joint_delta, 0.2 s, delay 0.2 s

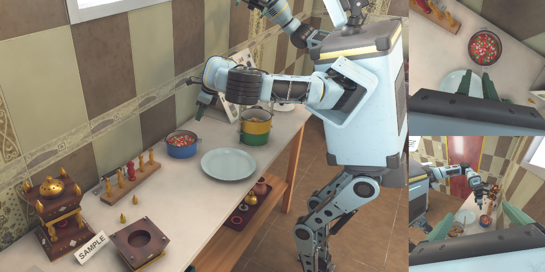R joints 102 23 -31 66 -56 94 -68, 529 -108 546, -21 94 -27, 87 31 40, 110. L joints 130 56 -117 110 -100 70 72, 519 314 206, 30 7 -95, 27 -96 1, 24. Torso joints 467. Base. Camera -143 1324 846, 46 -72 -52, -84 -54 0

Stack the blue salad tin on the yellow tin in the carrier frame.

R502500500500500500501500 L432477487324523388270500 B500500500
